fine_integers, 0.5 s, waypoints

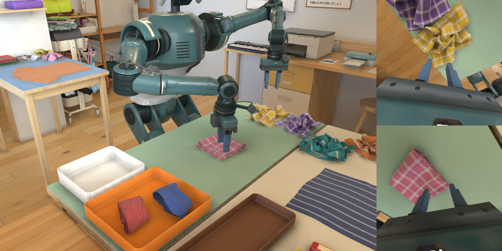R 461 -213 51, -7 6 -100, 83 -55 -9, 49. L 377 236 129, -1 -1 -100, -71 -70 1, 35. Base. Camera 1028 -982 565, -62 66 -42, 73 69 -1
46062,-21296,5130,-26957,-14370,423,4919,37659,23560,12930,28880,-12152,-53,3518,0,0,0

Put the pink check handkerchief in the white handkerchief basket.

46404,-21912,3316,-28174,-11529,715,4919,37659,23563,12930,28880,-12151,-53,3518,-20,-3,0
